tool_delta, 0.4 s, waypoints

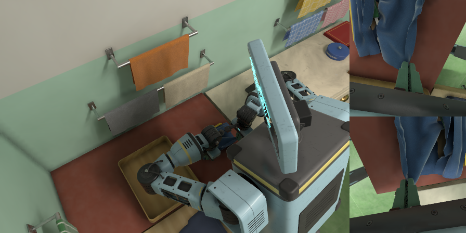R 299 1145 626, 1 100 -1, -54 1 84, 3. L 128 1145 519, 0 100 -2, 54 -1 -84, 3. Base. Camera 1220, -3 83 55, 100 3 0

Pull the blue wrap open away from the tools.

R500487507500500500503 L500513507500500500502 B500500500
